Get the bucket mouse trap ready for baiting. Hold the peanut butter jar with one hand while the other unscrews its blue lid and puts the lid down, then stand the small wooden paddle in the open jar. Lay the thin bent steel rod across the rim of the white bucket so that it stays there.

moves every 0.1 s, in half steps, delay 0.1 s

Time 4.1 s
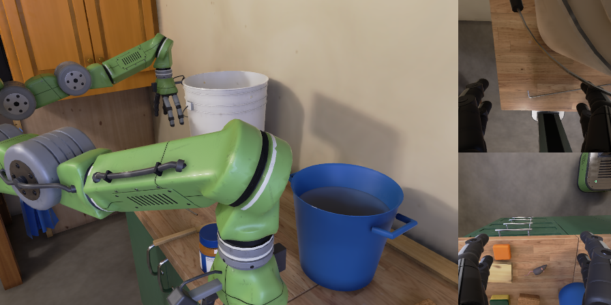C524 R500604326500600500447500585126t518426647i518574647m482574647r482426647e433556362 L439603564500600500553500415126t518574647i518426647m482426647r482574647e374556524

R496498501 L496498501
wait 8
R495496504 L494500499i500501500m500501500r500499500
R495496512500508500500t500506500i500494500m500494500r500506500 L487500497t500494500i500506500m500506500r500494500
R491496526500520500500t500512500i500489500m500489500r500511500 L475498495t500488500i500512500m500512500r500488500
R489496549500536500500t500511500i500489500m500489500r500511500 L455498490t500496501i500506502m500506502r500494502
R484496571500552500500t500509499i500490499m500490499r500510499 L442500483500500497500t500488503i500518504m500518504r500482504
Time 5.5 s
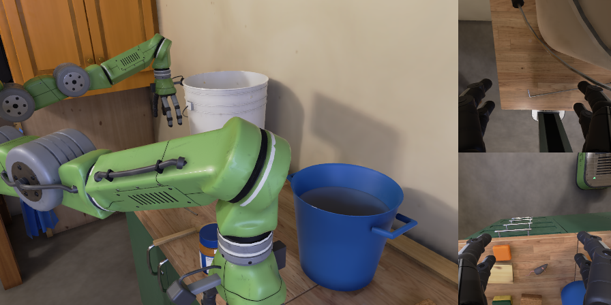C524 R499604329500600500453500588118t518433647i518567647m482567647r482433647e432557364 L437603563500600500553500415118t518567647i518433647m482433647r482567647e373557523

R482494591500568500500t500506500i500489500m500489500r500511500 L445506465501502492500t500500499i500503499m500503499r500497499
R481494602500576500500t500505500i500496500m500496500r500504500 L459510445501506486500i500498498m500498498r500502498
R482494606500580500500t500505500i500495500m500495500r500505500 L483516420502508477500t500502498i500494497m500494497r500506497
R482496606501580502500t500498500i500495500m500495500r500505500 L506520401504508471500t500492501i500511501m500511501r500489501
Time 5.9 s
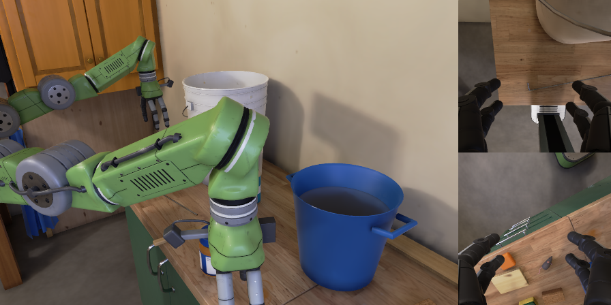C524 R497603346501600500497500600096t518443647i518555647m482555647r482445647e428566374 L427604556506600501551498414107t518563647i518441648m482441648r482559648e361567516

R482496606501582502500t500507501i500480500m500480500r500520500 L517522389504510468500t500498500i500500499m500500499r500500499
R482496606501580502500t500502500i500499500m500499500r500501500 L521522388504510468500i500497499m500497499r500503499
R482496609503580500500t500507500i500496500m500496500r500504500e470474554 L521524388506510466500
R482496609503582500500t500500499i500509499m500509499r500491499e467466554 L520524390506510466500
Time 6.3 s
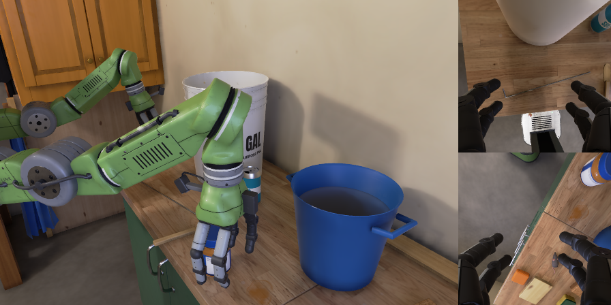C524 R493602369500600499554501584079t518448647i518543647m482543647r482457647e423568386 L431609534529596504544491411103t518561647i518441647m482441647r482559647e350584502

R480494608502582499500e476480549 L521524391507510465500e444560445
R480494608501582502500 L523524390507510465500
R482494606501582502500t500499500i500502500m500502500r500498500e490502545 L524522389509508464500e468528474
R483496605500580500500 L524524389509508464500
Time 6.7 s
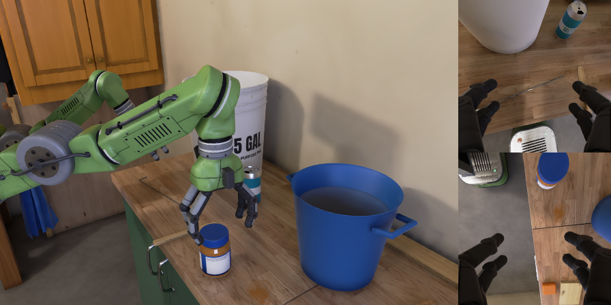C524 R490601392500600500592500539087t518449646i518551646m482551646r482449646e417564397 L437614510552585507535487407107t518562647i518438646m482438646r482562646e338598490

R483496605502580499500 L521526388509508464500
R482496603502580499500e491500542 L521526388510508465500
R483496595502572499500 L524524391512508464500
R484496581503562500500e497496534 L524524391512508464500e480524491
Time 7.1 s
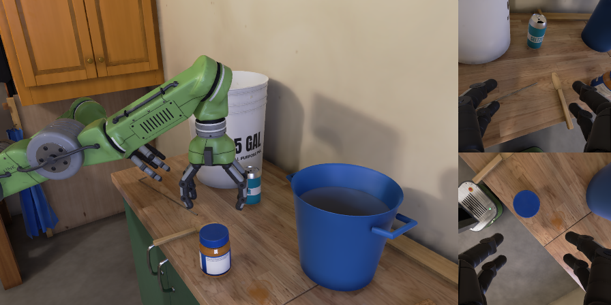C524 R487601414500600499598500481088t518448647i518552646m482552646r482448646e415565406 L443619486572569509526486404107t518562647i518438646m482438646r482562646e327606483

R488496557503546500500 L525526390512508464500
R493496535500528500500 L525526390513506466500
R496498517500512500500 L525526390515504464500
L527526389515504464500
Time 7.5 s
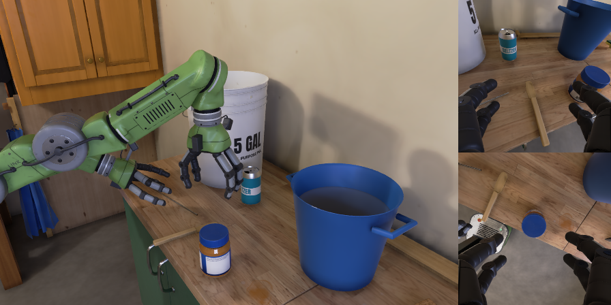C524 R485601427500600500586500448088t518448647i518552646m482552646r482448646e414565412 L449624463587548511518489402107t518562647i518438646m482438646r482562646e324612480

L526526387513506466500
L525526390513504466500
L523522400513504468500
L520518415511504473500
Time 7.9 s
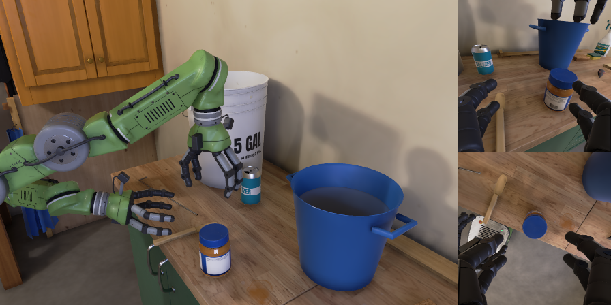C524 R485601428500600500585500447088t518448647i518552646m482552646r482448646e414565412 L455629439596524512514495401107t518562647i518438646m482438646r482562646e330615473

L512512440507502481500
L506506464504500489500
hold
L499498498500502497500
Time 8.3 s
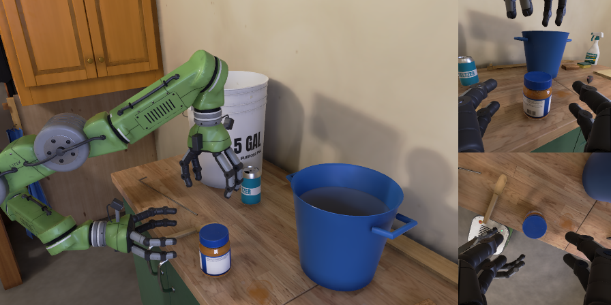C524 R485601428500600500585500447088t518448647i518552646m482552646r482448646e414565412 L459632425599509512512500401107t518562647i518438646m482438646r482562646e337615464

hold
L498498501500500500500
hold
hold
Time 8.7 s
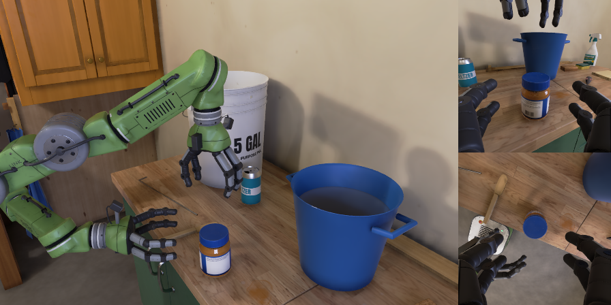C524 R485601428500600500585500447088t518448647i518552646m482552646r482448646e414565412 L459632424599508512512500401107t518562647i518438646m482438646r482562646e337615464

hold
hold
R493496501 L494498502
hold
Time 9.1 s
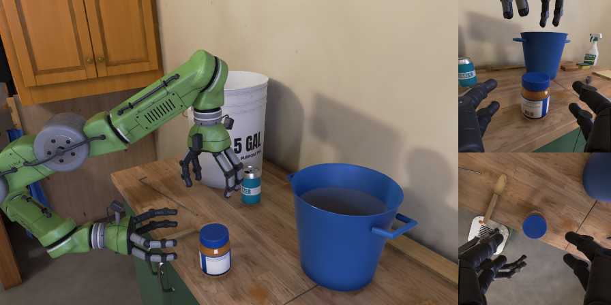C524 R485601428500600500585500447088t518448647i518552646m482552646r482448646e414565412 L459632424599508512512500401107t518562647i518438646m482438646r482562646e337615464

L494496502
L497496503
L498498501
hold
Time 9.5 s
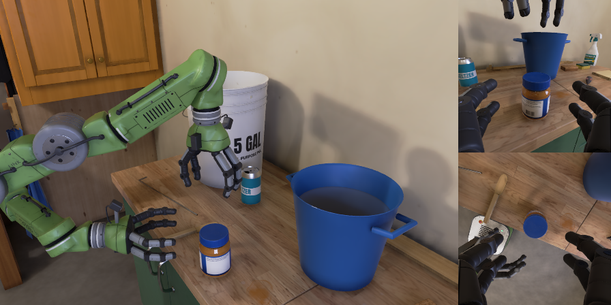C524 R484600428500600500585500448088t518448647i518552646m482552646r482448646e414565412 L459631425599508512512500401107t518562647i518438646m482438646r482562646e336615464

R496500501 L497502500e502508499
R496514501e501516502 L496514501e500522500
R496530501e503534500 L496530501e500536500
R497540503e503542500 L498540501e502544499
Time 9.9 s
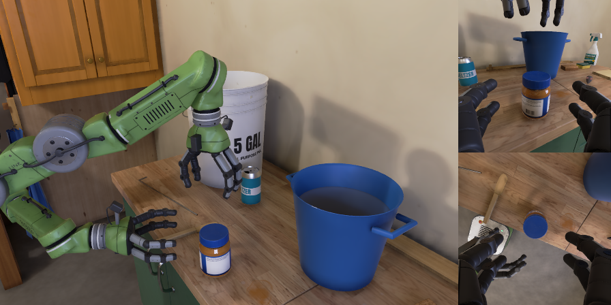C524 R484602428500600500585500447088t518448647i518552646m482552646r482448646e414567412 L459633424599508512512500401107t518562647i518438646m482438646r482562646e336617464

R498538501e503540500 L500540500e502542499
R497528500 L498528501e502528499
Le502512499
hold
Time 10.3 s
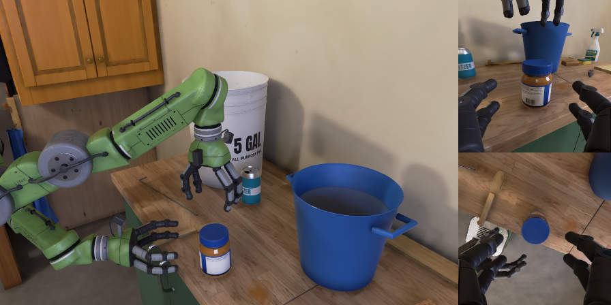C524 R484610428500600500585500448088t518448647i518552646m482552646r482448646e414575412 L459641425599508512512500401107t518562647i518438646m482438646r482562646e337625464

hold
hold
L497500500
L500500500t500495500i500504500m500504500r500496500
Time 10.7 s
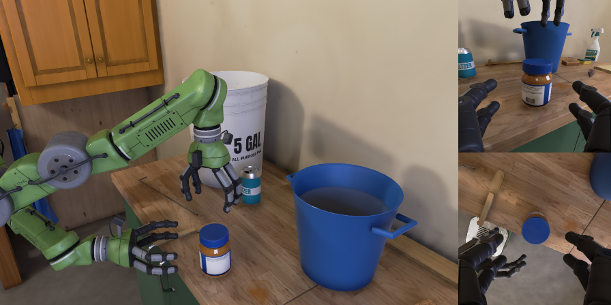C524 R484610428500600500585500447088t518448647i518552646m482552646r482448646e414575412 L459641425599508512512500401107t518562647i518438646m482438646r482562646e336625464

L506502501t500493500i500506500m500506500r500495500
L514504501t500495500r500494500
L528512503i500505500m500505500r500494500
L541518502i500504500m500504500
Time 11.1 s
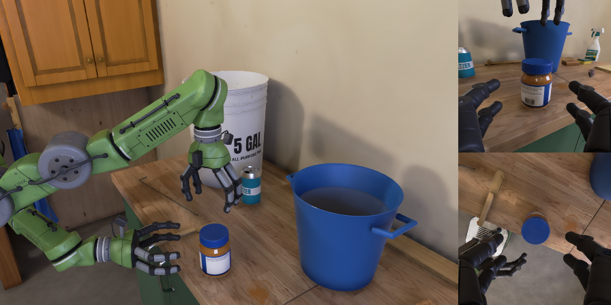C524 R484610428500600500585500447088t518448647i518552646m482552646r482448646e414575412 L461642425599508512512500401096t518556647i518443646m482443646r482557646e338625464

L554522502t500499500
L558522504
L555518504t500496501i500508501m500508501r500492501
L548514504t500498500i500500501m500500501r500500501
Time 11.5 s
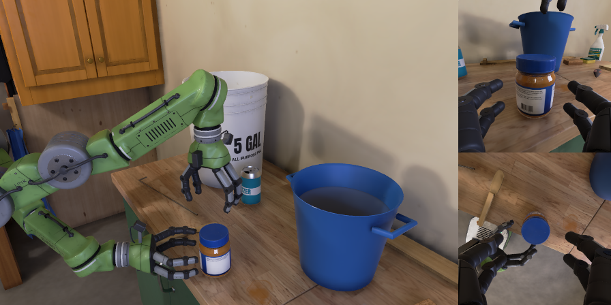C524 R484610428500600500585500447088t518448647i518552646m482552646r482448646e414575412 L472647425599507512512500401092t518555647i518447646m482447646r482553646e348621459

R496498501 L539508504i500499500m500499500r500502500
L529504504
L518502503
L510500502i500499500m500499500
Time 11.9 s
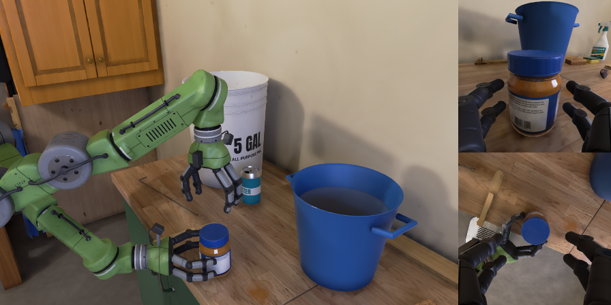C524 R484610428500600500585500447088t518448647i518552646m482552646r482448646e414575412 L481649426599507512512500401089t518553647i518448647m482448647r482553647e358614455

hold
hold
Lt500499500
Lt500495500i500504500m500504500r500495500
hold
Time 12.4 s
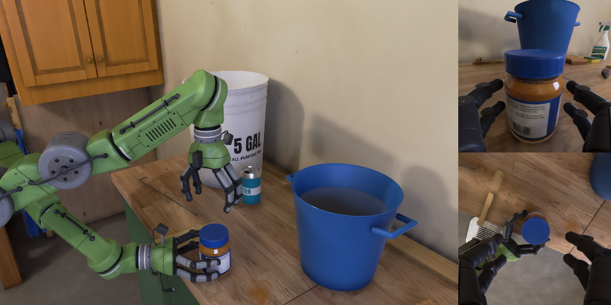C524 R484610428500600500585500447088t518448647i518552646m482552646r482448646e414575412 L483649426599508512512500401089t518553647i518447647m482447647r482553647e360613455

Li500504500m500504500r500495500
Li500505500m500505500r500495500
Lt500499500r500495500
Lt500498500i500505499m500505499r500495498
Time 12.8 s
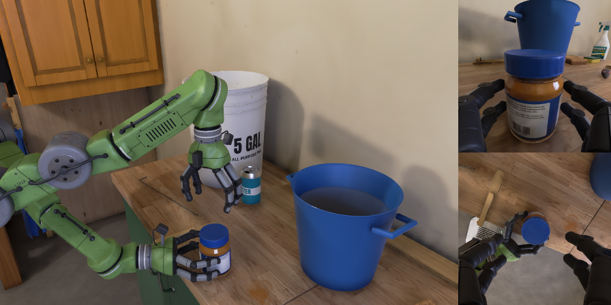C524 R484610428500600500585500447088t518448647i518552646m482552646r482448646e414575412 L483649426599508512512500401080t518548647i518452647m482452647r482547647e360613455

Lt500497500i500505497m500505497r500495496
Lt500497500i500500501m500499500r500495493
Lt500497499i500499501m500499501r500500501
Lt500496497r500500503
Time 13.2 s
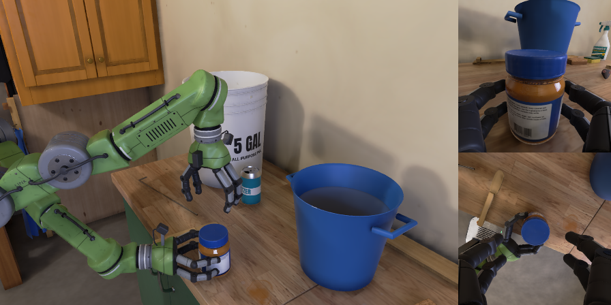C524 R484610428500600500585500447088t518448647i518552646m482552646r482448646e414575412 L483649426599508512512500401074t518545647i518455645m482455645r482543643e360613455

Lt500495494
Lt500494501i500510500m500511500r500488498
Lt500484501i500526497m500527497r500474493
Lt500474498i500540491m500540491r500463487
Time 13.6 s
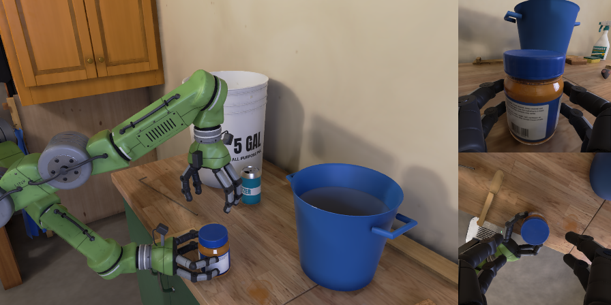C524 R484610428500600500585500447088t518448647i518552646m482552646r482448646e414575412 L483649426599508512512500401072t518543643i518454647m482454647r482542645e360613455

Lt500472494i500542489m500542489r500462486
Lt500473494r500463487
R497498500500502500500 L498496501
R495498497 L497490503
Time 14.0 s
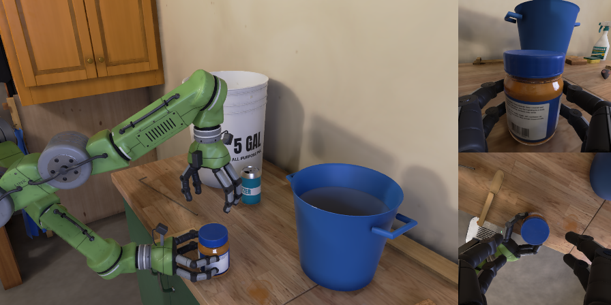C524 R484610428500600500585500447088t518448647i518552646m482552646r482448646e414575412 L483649426599508512512500401069t518541646i518456647m482456646r482540644e360613455

R492498496500502500500 L496480501
R491498495500502500500 L493468501
L493456498
L493452501
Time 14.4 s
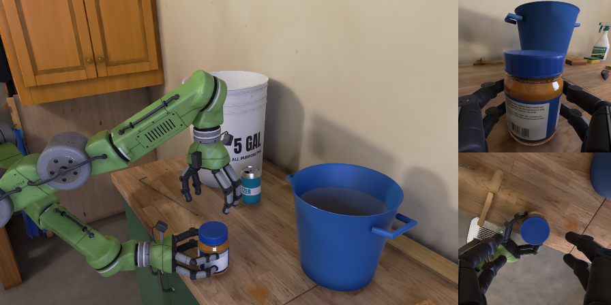C524 R484610427500600500584500446088t518448647i518552646m482552646r482448646e413575411 L482647426599508512512500401069t518541646i518456647m482456646r482540644e358614456

L496456501
R494498499 L500470503
L501482502
hold
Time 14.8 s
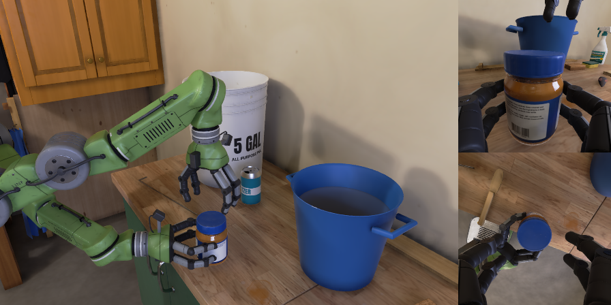C524 R483610427500600500584500446088t518448647i518552646m482552646r482448646e413575411 L482640426599508512512500401069t518541646i518456647m482456646r482540644e356615457

hold
hold
hold
hold
R497506503500506500500t500505500i500496500m500496500r500504500
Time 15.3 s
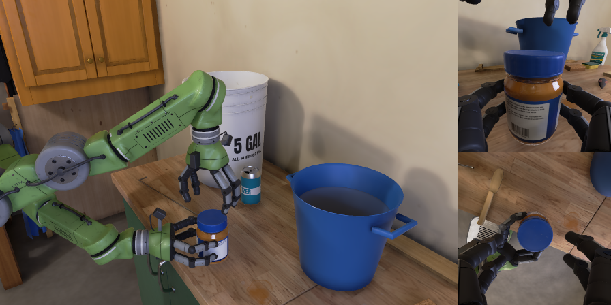C524 R483610427500600500584500446088t518448647i518552646m482552646r482448646e412575411 L482639426599508512512500401069t518541646i518456647m482456646r482540644e356615457

R497516503500512500500t500507500i500495500m500495500r500505500
R496530501502516499500t500505500i500495500m500495500r500505500
R496540501500520497500i500496500m500496500r500504500
R496544501500518500500 L496496501
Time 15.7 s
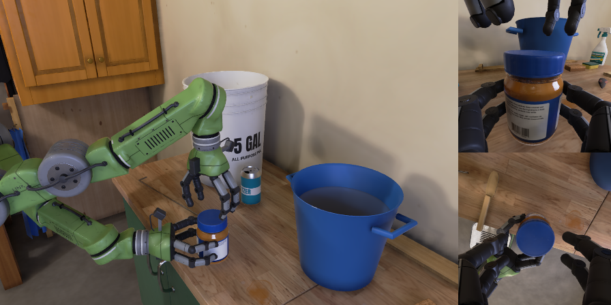C524 R483615427500600500579500438077t518454647i518547646m482547646r482453646e413579411 L482639426599508512512500401069t518541646i518456647m482456646r482540644e356615457

R497540503500512500500t500498500i500499500m500499500r500501500
R498528501t500503500i500491500m500491500r500509500
R496516501t500501500i500499500m500499500r500501500
Rt500503500i500496500m500496500r500504500
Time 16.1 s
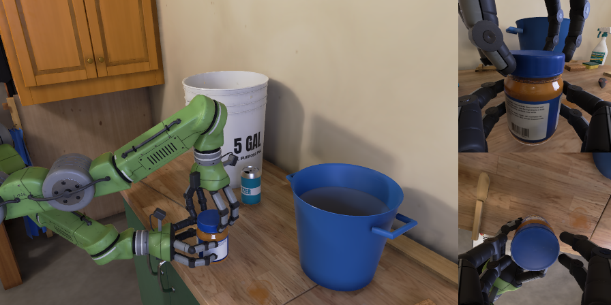C524 R484623427500600500574500433071t518455647i518542646m482542646r482458646e413587411 L482639426599508512512500401069t518541646i518456647m482456646r482540644e356615458

Rt500499500i500504500m500504500r500496500
Ri500503500m500503500r500497500
R496498501500502500500t500499500
hold
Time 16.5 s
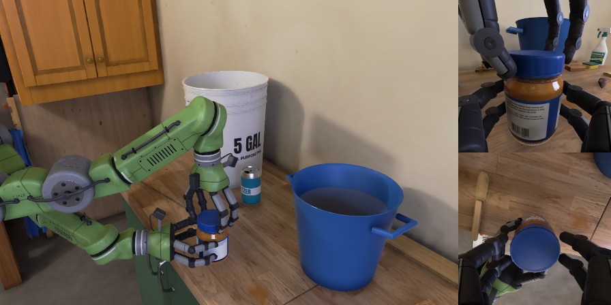C524 R483624427500600500574500433073t518455647i518544646m482544646r482456646e412588411 L482639426599508512512500401069t518541646i518456647m482456646r482540644e356615458

hold
Rt500503500i500497500m500497500r500503500
Rt500505500i500495500m500495500r500505500
Rt500505500i500495500m500495500r500505500
Rt500505500i500495500m500495500r500505500
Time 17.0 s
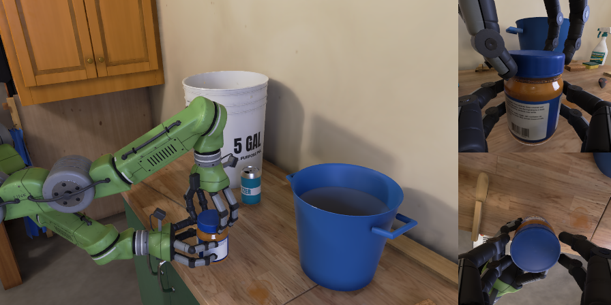C524 R483624427500600500573500432067t518458647i518542646m482541646r482459646e413588411 L482639426599508512512500401069t518541646i518456647m482456646r482540644e356615458

Rt500505500i500495500m500495500r500505500
Rt500505500i500501500m500499500r500505500
Rt500505499i500492499m500492499r500508499 Lm500541489r500464488
Rt500515497i500476495m500476495r500522495
Rt500525494i500461489m500462489r500535490
Rt500527492i500460487m500460487r500538487
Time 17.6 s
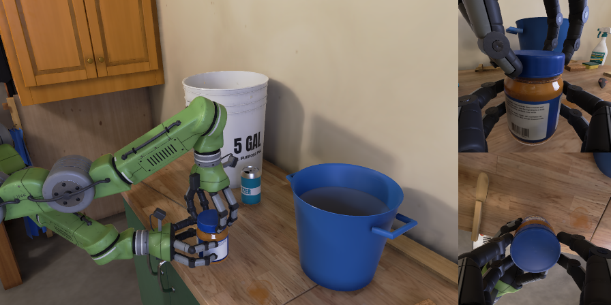C524 R484624427500600500573500432059t519463646i518538646m482538646r482463646e413588411 L482639426599508512512500401069t518541646i518456647m482456646r482540644e356615458

R496496501500498500500i500461488r500538488
R496496501500486500500i500462488
R497496500499472498500r500537488
R497496500500450497500t499526493
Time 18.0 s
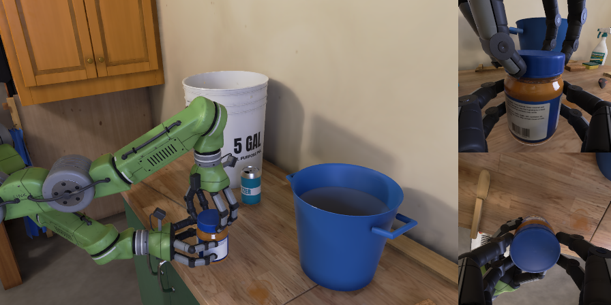C524 R483624427500600500578500437057t519464646i518538646m482537646r482464646e413588411 L482639426599508512512500401069t518541646i518456646m482456646r482540644e355615458

R496496501502430499500
R496496501500408500500e496474498 Lt500472494i500539490m500538491r500462488e500500503
R496496501499392498500e493462498 Le498504507
R497496503499384498500
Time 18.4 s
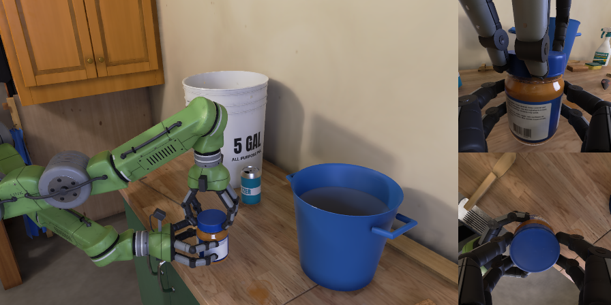C524 R484624427500600501599500485057t520464646i518537646m482537646r482464646e412585411 L482639426599508514514500401069t518542646i518457646m482457646r482541644e356614457

R497496503499384498500
R497496503499388498500
R497496503500388497500e500492500
R497494503502388499500e503500500
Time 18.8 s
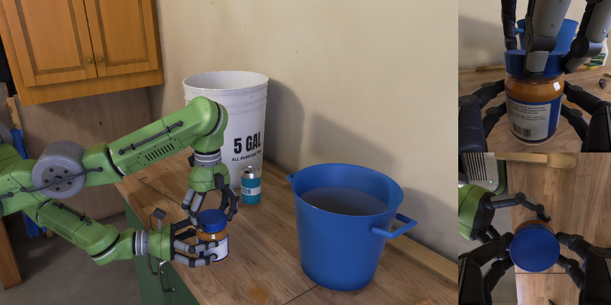C524 R484624427500600500577500563057t520464646i518537646m482537646r482464646e410579411 L482639426599508512512499401069t518542646i518457646m482457646r482541644e356615457

R496494501499388498500
R496494501499390498500e503500500
R497496503500390497500e503504500
R497496503500390497500e503502500
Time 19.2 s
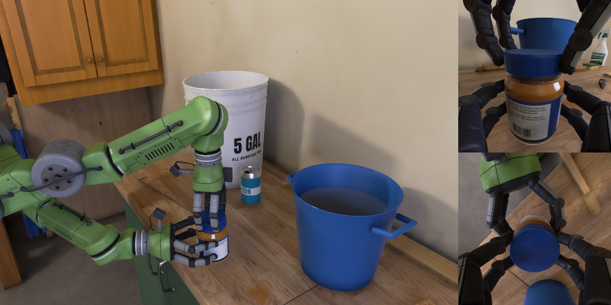C524 R483624427499600500507500600057t520464646i518537646m482537646r482464646e410579411 L482639426599508512512499401069t518542646i518457646m482457646r482541644e355616458

R496494501500390497500e503500500
R496496501500388497500e503502500
R496496501500390497500e503504500
R497496503500388497500i501462488m501463488r501537488e503502500
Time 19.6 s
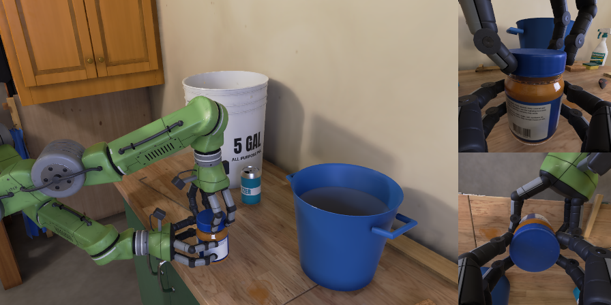C524 R483623427499600501432499573057t520464646i518537646m482537646r482464646e410579411 L482639426599507512512500401069t518542646i518457646m482457646r482541644e355616458

R497494503500388497500e503500500
R497494503500390497500i501462488m501462488r501537488e503502500
R497496500500390497500i501462488m501462488r501537488e503504500
R497496500500388497500i501462488m501462488r501537488e500502500
